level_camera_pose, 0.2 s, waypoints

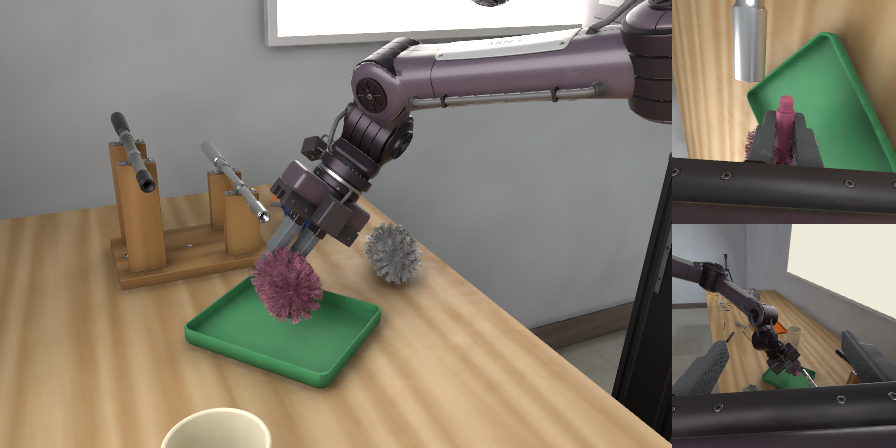R 16 15 1041, -1 7 -100, -98 -19 0, 110. L -69 360 663, -59 77 -25, 71 64 31, 15. Camera 431, 1 41 91, 100 -2 0
R504504510499507400402481500110 L483590416441577475571564531015

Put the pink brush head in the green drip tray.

L484595417441577475570564531009
